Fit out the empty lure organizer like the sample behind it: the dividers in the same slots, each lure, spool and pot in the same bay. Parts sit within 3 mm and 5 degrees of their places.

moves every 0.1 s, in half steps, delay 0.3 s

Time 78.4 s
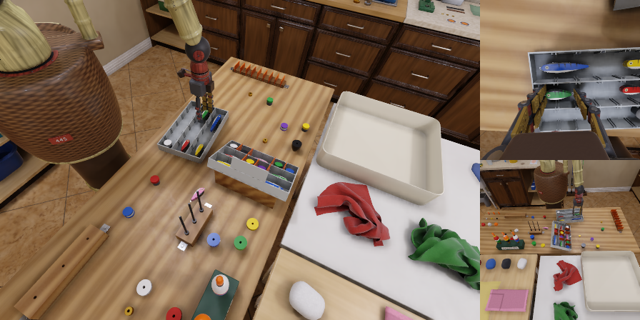C554 R470670431499600500466500406060e430504423

R497498500500500500500
hold
hold
hold
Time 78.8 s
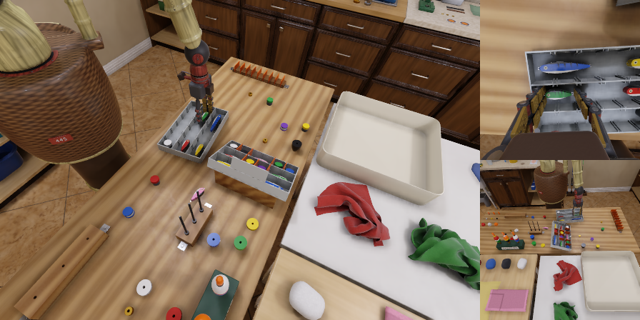C554 R469672431500600500465500406066e431506423

hold
R496496501
R496494501506500498500
R496492498512500496500
R496490495518500494500
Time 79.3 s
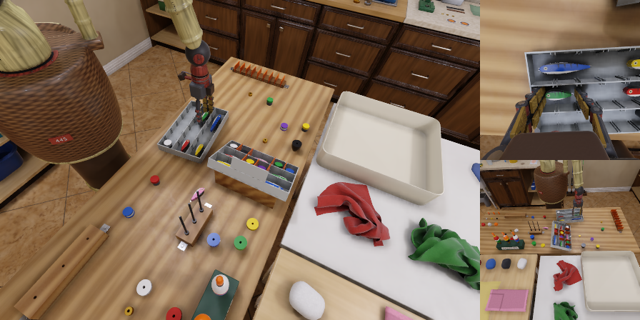C554 R470673430500600500465500406065e431506423

R495488494523500490500
R495486494526500491500
R495484496527500489500
R497488502520500493500
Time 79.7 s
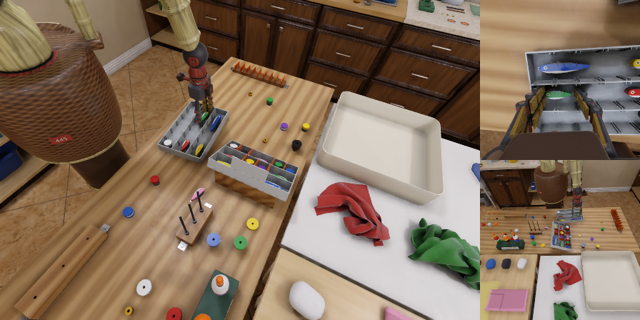C554 R469672430502600507465507406065e430505419

R500494510509500496500
R504496512
R500498510
hold
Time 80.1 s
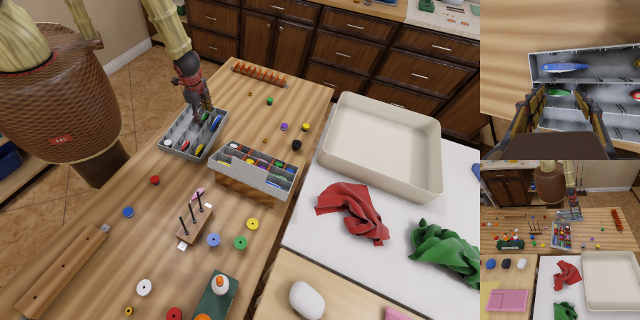C554 R469670429508597523466525409065e420507411

R496498501
hold
hold
R497478500
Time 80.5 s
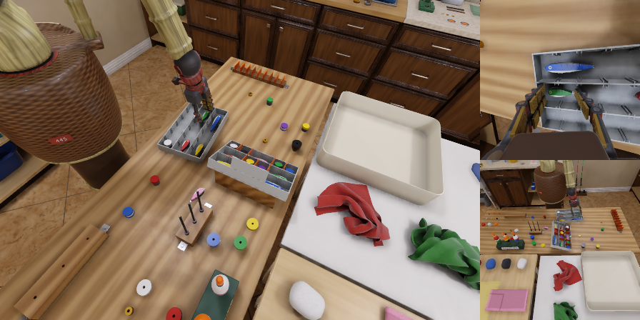C554 R470670431509597524466526409065e420507411

R497460500497500500500
R497444500494500502500
R496442501490498503515
R497434500486498505500
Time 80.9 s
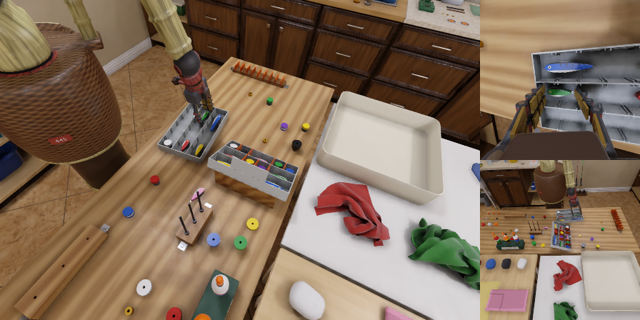C554 R470669431509597524466526409065e420507411

R498428497480500507500
R500412490476500511500
R498402481473500511500
R499402466479500509500
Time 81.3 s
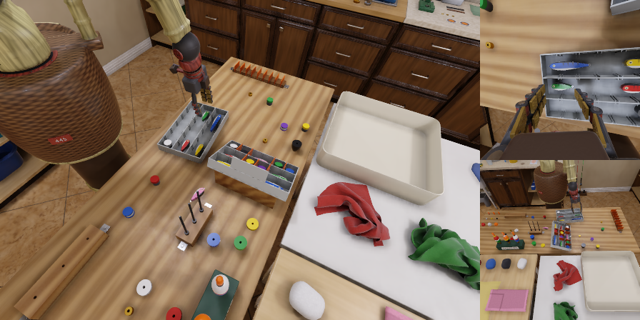C554 R469657430507598518467520408065e419495413

R498416451486500505500
R499440436
R501462422
R502484400
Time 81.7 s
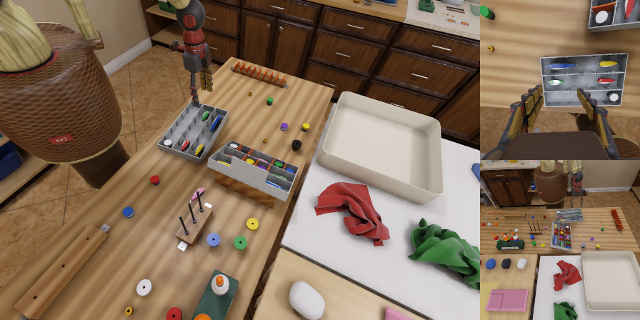C554 R470640427501600503466503406080e415480417

R505492384
R502498370497502500500
R500496364497506500500
R500496362497510500500
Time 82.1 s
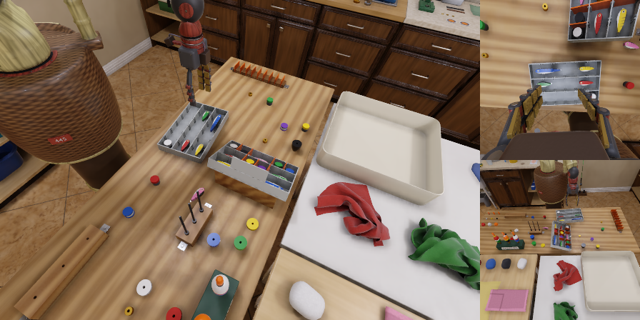C554 R470631411500600501466501406081e411475408

R500496362499514498500
R502498363497516500500
R501498366497518500500
R503498382497518500500
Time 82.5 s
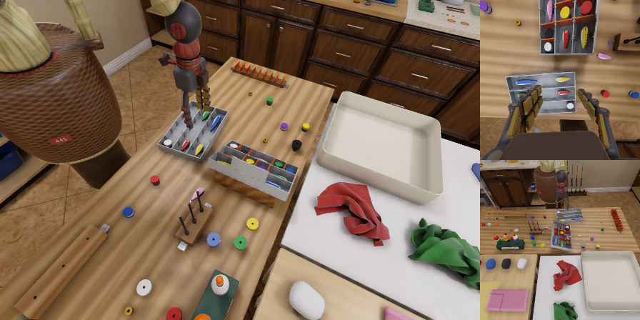C554 R471631384500600501462501407080e412476394

R501502399498516501500
R500514417497514500500
R499532433497512500500
R499554448497512500500
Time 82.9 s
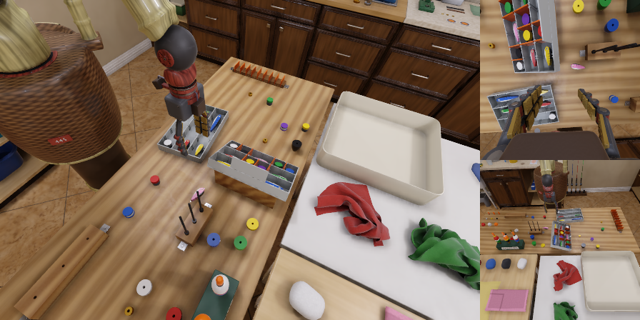C554 R472631360500600501453501412080e412479380

R498568461497512500500
R498574474499510498500
R498574484499508498500
R496574491499506498500
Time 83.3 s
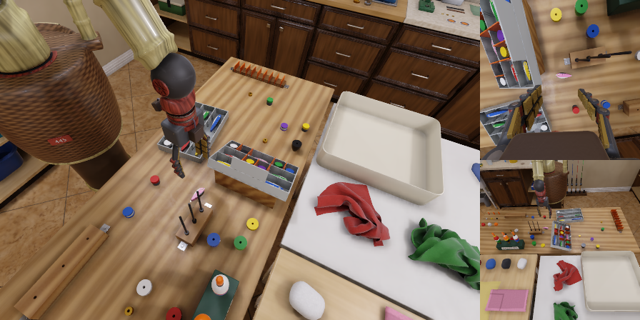C554 R472638342500600501444500417080e415486370

R496570495499504498500
R497558500
R498540501499502498500
R497520502
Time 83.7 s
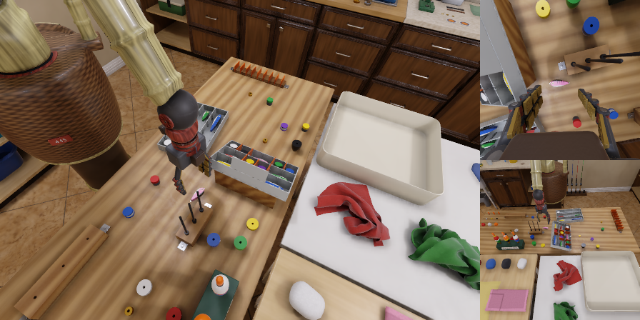C554 R473652338500600500439500421080e420497365

hold
hold
hold
hold
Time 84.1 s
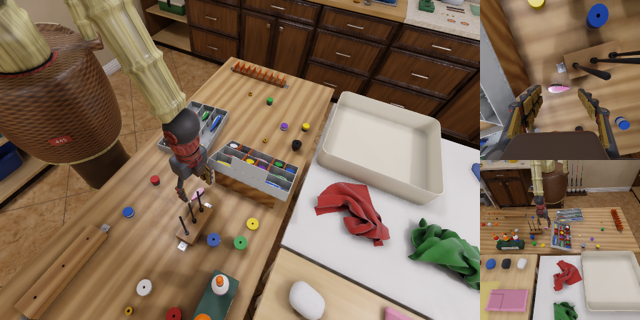C554 R473664337500600500438500422080e424505363

R498510501
R498524501500498500500
R497536502
R497536502
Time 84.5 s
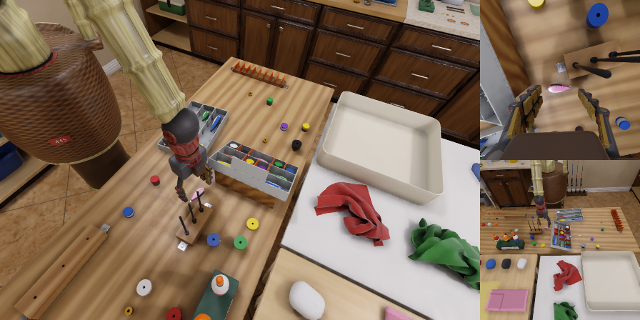C554 R472663338500600500438500422080e424504363

R497528502
R497518502
hold
hold
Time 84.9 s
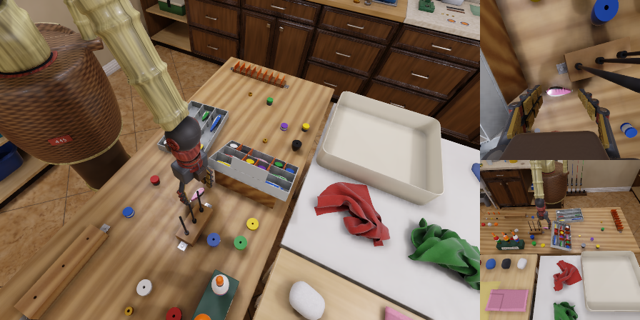C554 R473669338500600500438500421080e426510362

R497496500
R497496500500500500475
R497498500
hold
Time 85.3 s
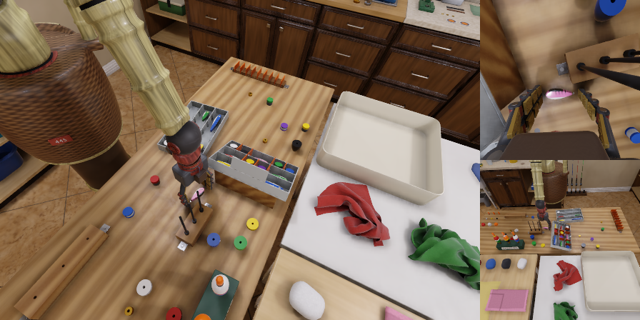C554 R473673338500600500438500421081e427512362

hold
hold
hold
hold
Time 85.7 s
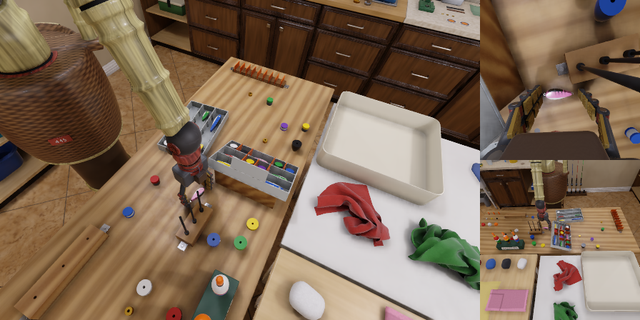C554 R473673338500600500438500421080e427512361

hold
hold
hold
R498496501500500500493
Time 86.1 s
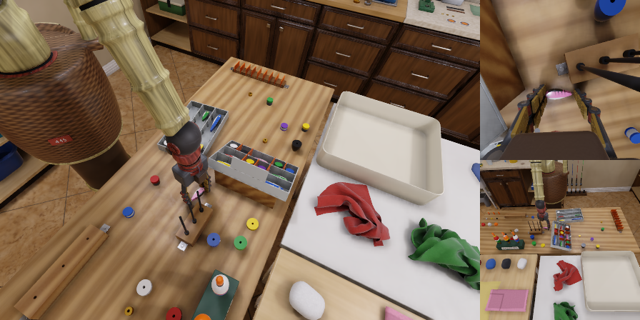C554 R472673338500600500438500421060e427512361

R498496501500500500504
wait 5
R497478502
R497460502
R498444501
R494442502
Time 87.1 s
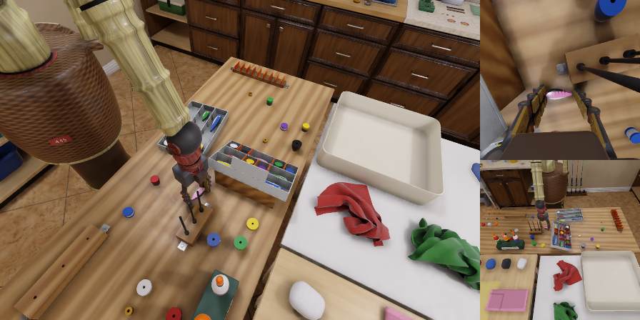C554 R473673338500600500438500421060e427512361

R486448511500498500500
R473458523
R450470543500496500500
R430476560500492500500
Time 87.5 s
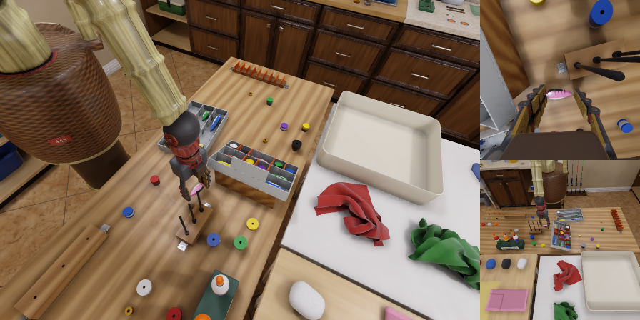C554 R472664338500600500438500421060e424505363

R409486579500488500500
R404492588501486502500
R410496596501486502500
R427496598501486502500
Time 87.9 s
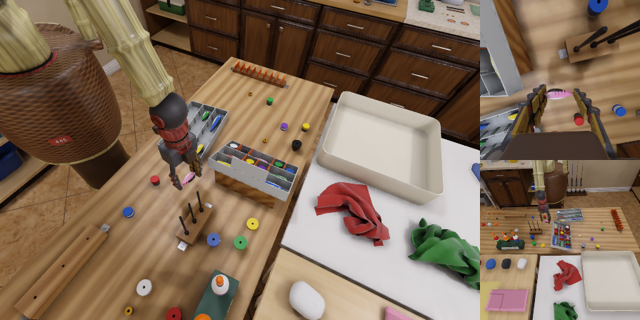C554 R466658344500600500440500420060e419496368

R446498604501486502500
R462498609501486502500
R481498615501484502500
R499496618503484500500
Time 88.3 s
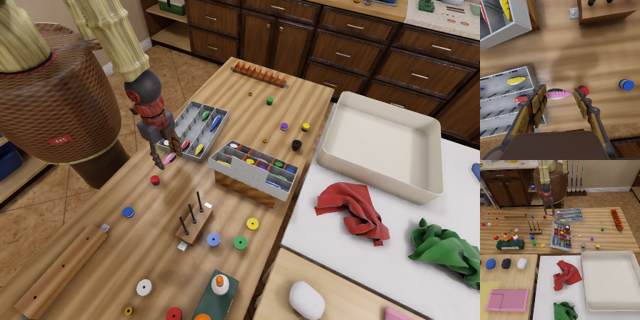C554 R446657364501600499449500414060e414489377

R515498626503486500500
R526502631502488499500
R529508621502490499500
R525514602503492500500
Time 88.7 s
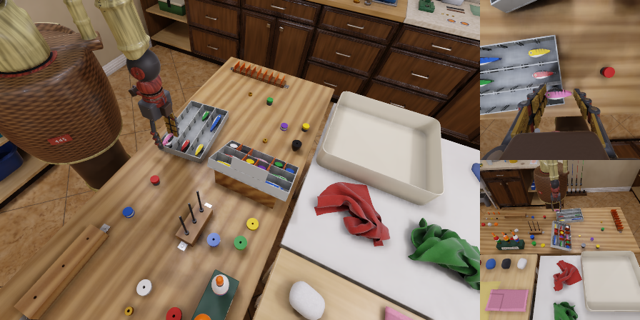C554 R442657387500600499459499409060e416487393

R516520568
R509522538
R504514515502500499500
hold
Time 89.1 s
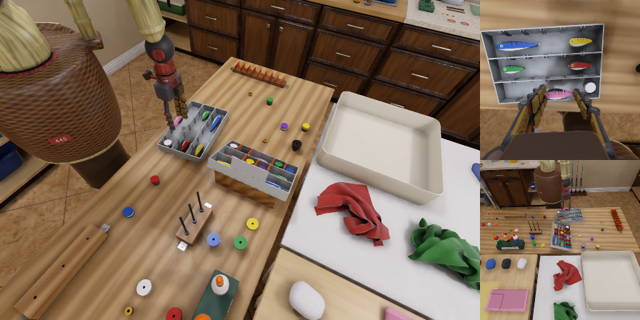C554 R447659411500600499466499406060e419489410

hold
hold
hold
R497512500
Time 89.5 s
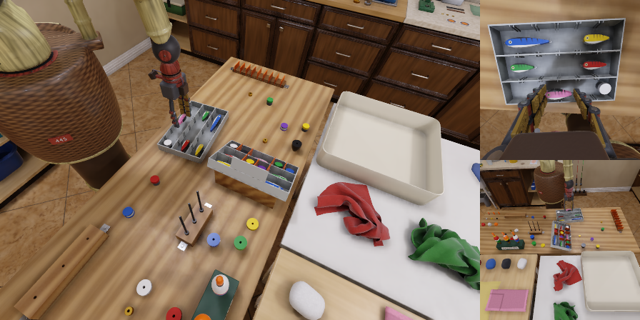C554 R449663416500600500466500406060e421493413

R496526498
R494538499
R497536500
R496528501
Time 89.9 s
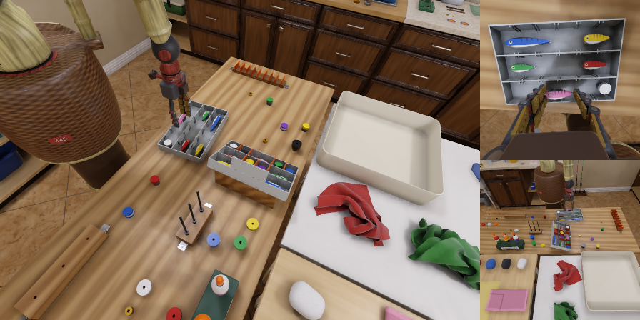C554 R449663416500600500466500406060e422493413

R497518500500502497510
R498506501500502497505
R496500501500500500500
hold
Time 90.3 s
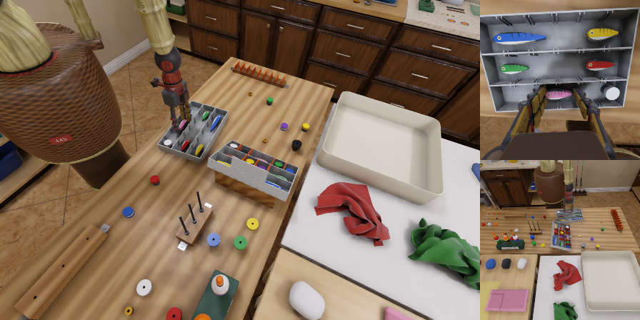C554 R448671416499600500466500406060e426500414

hold
hold
hold
hold
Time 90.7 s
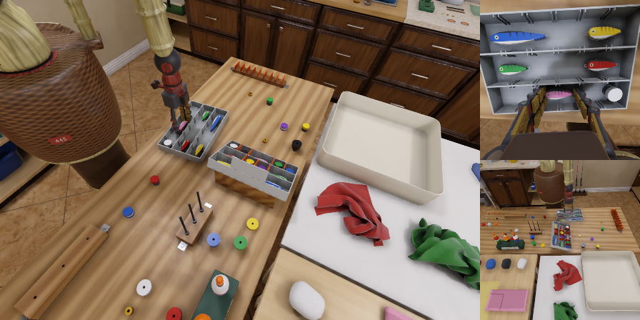C554 R448672416500600500466500406062e426501414

R498480501
R498462501
R498446501
R496444498500500500481
R499450486
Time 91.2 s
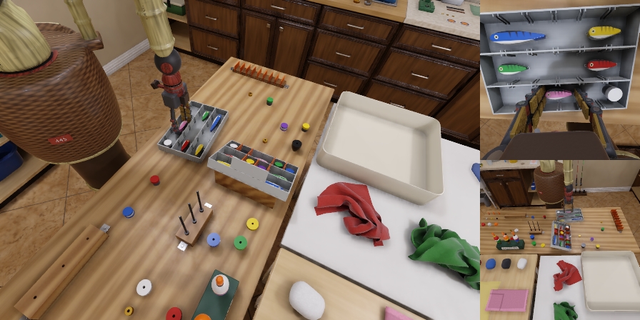C554 R448672416500600500466500406065e426500414

R500460467
R499474433
R498482401
R497490380
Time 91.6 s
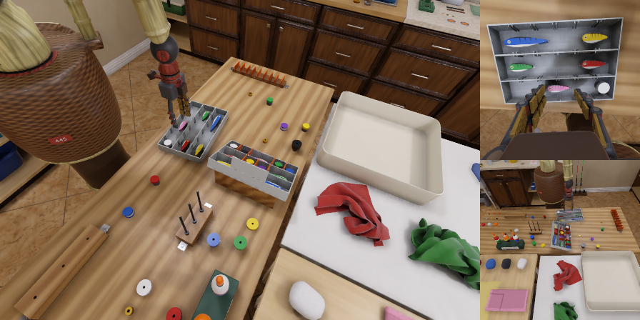C554 R448662415500600500466500406065e421491412

R498494371
R498496368
R498498368
R496498370
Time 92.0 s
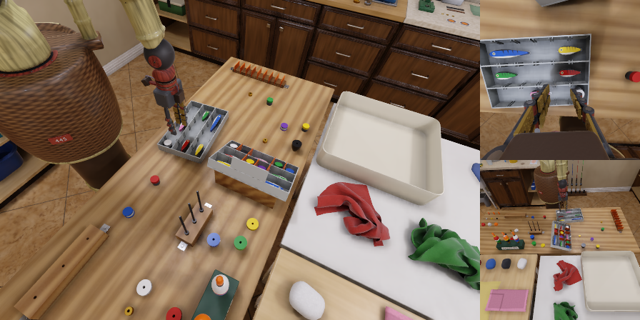C554 R448658397500600501466501406046e418488399

R497498367
R497496367
R497498367
R498496366
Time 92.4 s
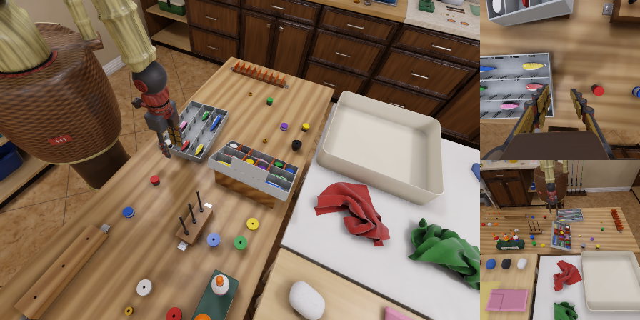C554 R449658370500600501466501406046e416490381

R497498367
R500496367
R498498368
R498498368
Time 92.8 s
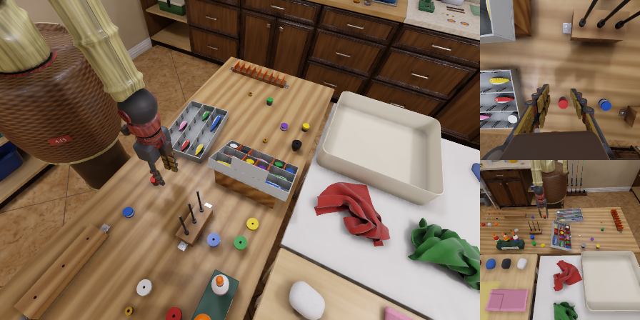C554 R448658343500600501466501406046e412493364

R497498367
R498496366
R497496367
R498496368
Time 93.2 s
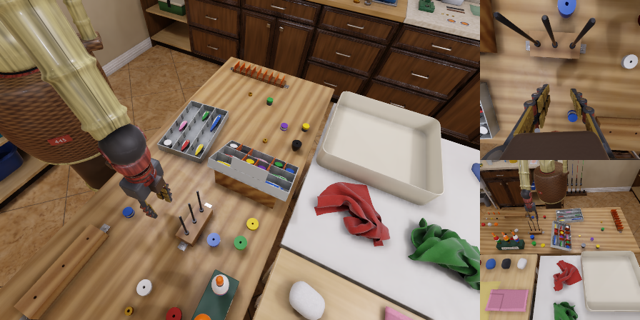C554 R449658316500600501466501406046e408498350

R498498368
R499496370
R498498368
R499498370
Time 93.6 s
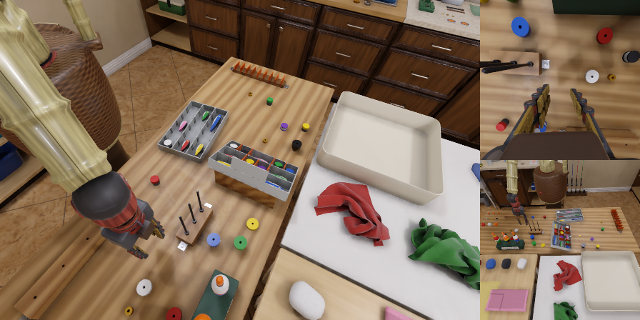C554 R448658289500600501466501406046e405506336

R497500374
R497504390
R497510410
R498516441
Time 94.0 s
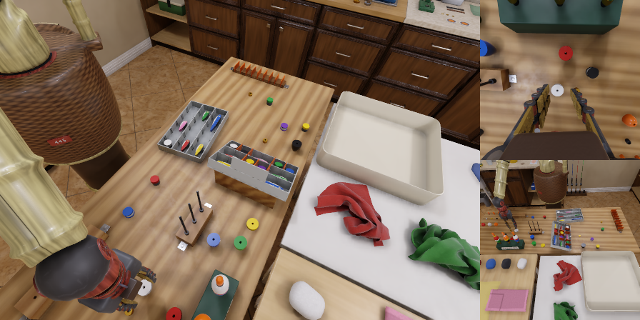C554 R449658262500600501466501406046e402518324

R499516466
hold
R497500500
hold
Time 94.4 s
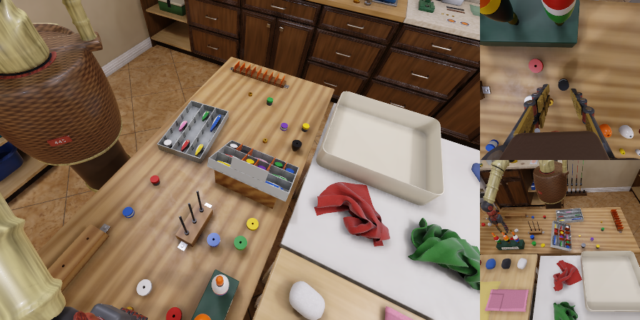C554 R449660243500600501466501406046e400533316

hold
hold
R500508500
R501522502
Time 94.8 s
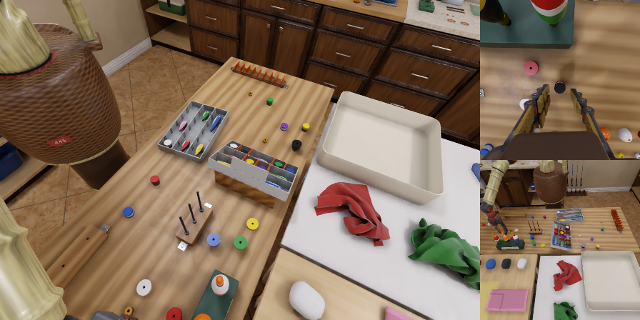C554 R449662241500600500466500406046e400535315

R500532503
R497532502
R497524502
R497516502
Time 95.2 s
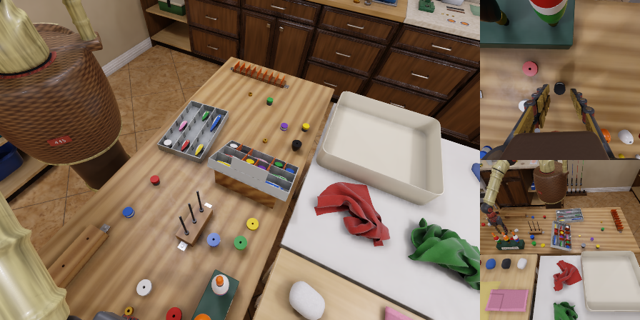C554 R449664241500600500466500406046e401537315

hold
hold
hold
R495498504500498500478
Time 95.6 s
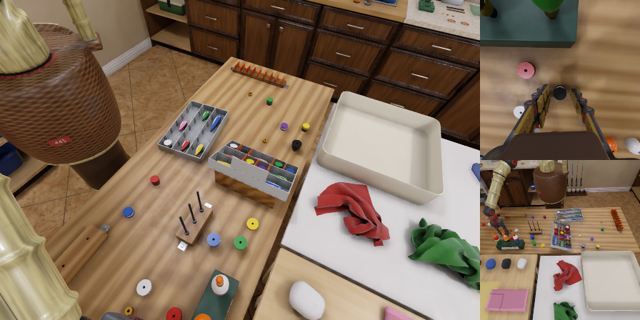C554 R449670240500600500466500406046e401542315

hold
R497498502
hold
hold
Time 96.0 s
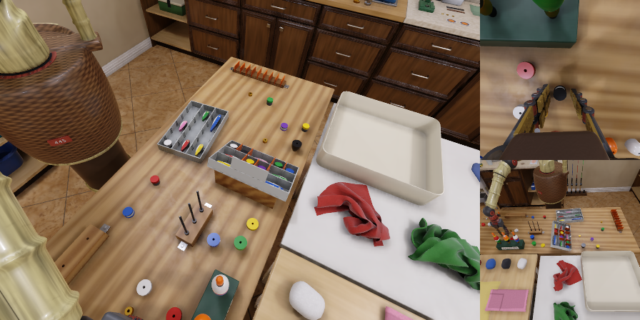C554 R449671241500600500466500406046e401542315

hold
hold
hold
hold
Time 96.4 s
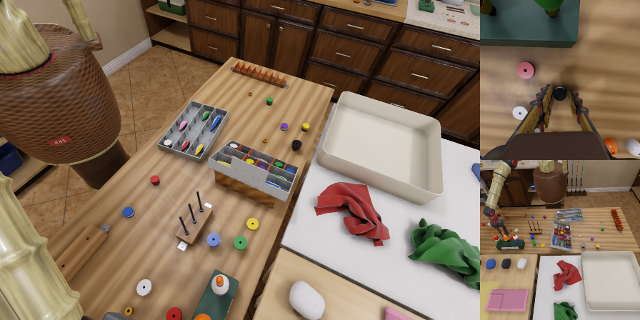C554 R449671241500600500467500406032e401543315

R497496502499500498495
hold
hold
hold
hold
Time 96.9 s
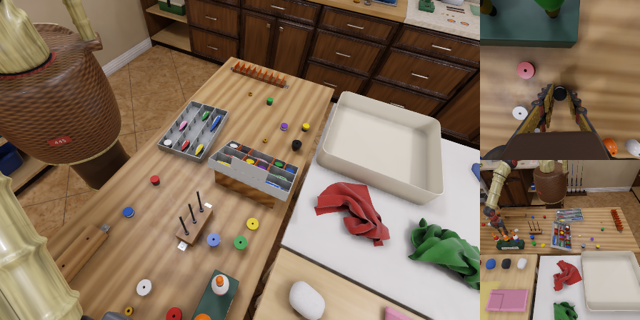C554 R449671241500600500467500406028e401542315

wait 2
R497478502
R497460502
R497440510
R495436526
R495442554
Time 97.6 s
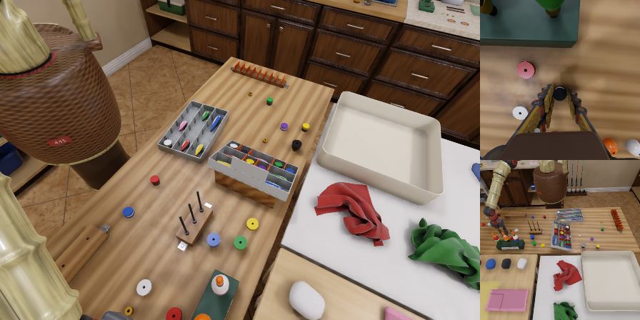C554 R449670241500600500467500406028e401541315

R495454579
R494470608
R494482625
R493492636
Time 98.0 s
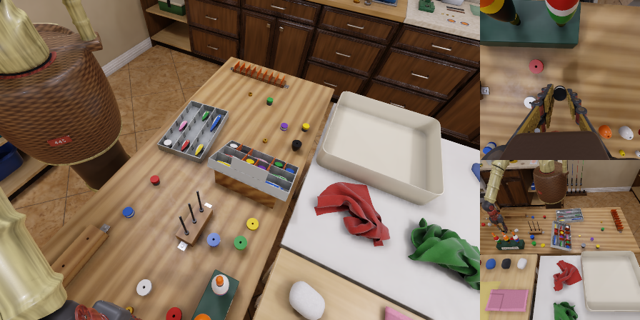C554 R449659246501600499467499406028e401528318

R493496636
R492496634
R492496634
R492496634
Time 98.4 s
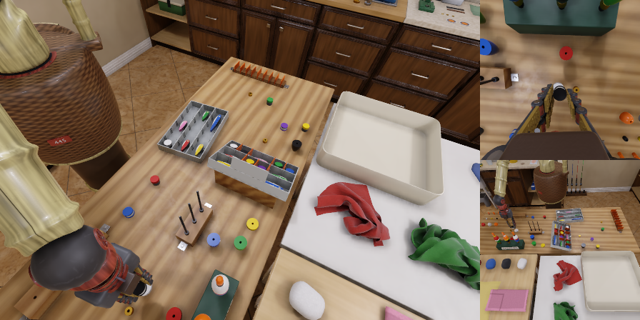C554 R448655266501600499467499406028e402511329

R493496636
R493496636
R493498636
R493498636
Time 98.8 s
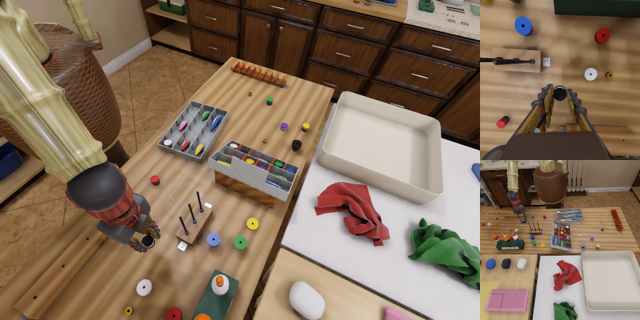C554 R447655297500600499466499406028e404500342

R494498635
R494496635
R492496634
R492496634
